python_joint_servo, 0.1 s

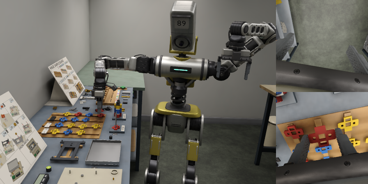R joints 104 109 -106 130 -96 90 -83, 250 -425 83, 1 0 -100, 97 25 1, 54. L joints -9 136 38 110 -39 92 -139, 326 238 352, 0 0 -100, 0 100 0, 110. Torso joints 428. Base. Camera 1494 40 595, -94 -19 -29, -21 98 4
right.servo_j([1.809, 1.908, -1.859, 2.266, -1.677, 1.569, -1.453])
right.gripper.move(0.054)
left.servo_j([-0.162, 2.381, 0.668, 1.926, -0.687, 1.598, -2.420])
left.gripper.move(0.110)
torso.move(0.428)
base.move(0.000, 0.000, 0.000)

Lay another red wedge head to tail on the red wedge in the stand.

right.servo_j([1.840, 1.785, -1.770, 2.312, -1.577, 1.652, -1.277])
right.gripper.move(0.044)
